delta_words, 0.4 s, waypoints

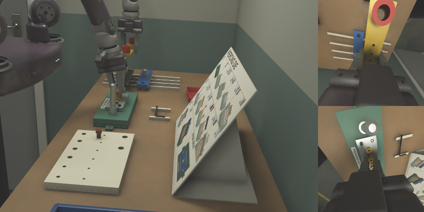R -123 405 1175, 21 98 -1, 98 -21 -6, 16. L -102 319 1435, -1 100 -1, -100 -1 7, 42. Base. Camera 482, 2 36 93, 100 -5 0

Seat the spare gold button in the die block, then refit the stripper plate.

R left 3 down 4 tipaway 0 close 16 L up 2 close 10
